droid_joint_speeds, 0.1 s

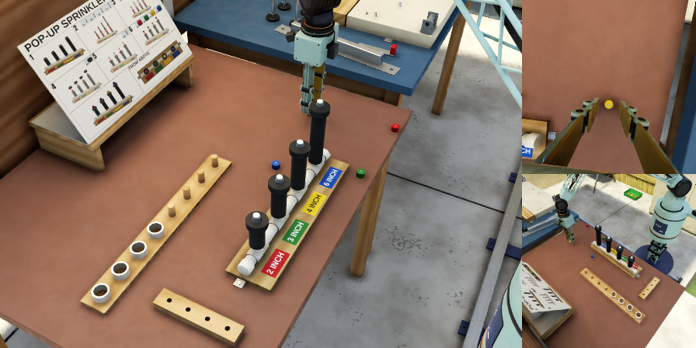R joints 33 56 84 0 39 -33, 785 -488 51, 0 0 -100, 0 -100 0, 49. Torso joints 166. Camera 251 834 1109, 34 -64 -69, -88 -47 0

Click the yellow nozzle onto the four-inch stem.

[0.00, 0.07, 0.00, 0.00, -0.07, 0.00, 0.72, 0.000]
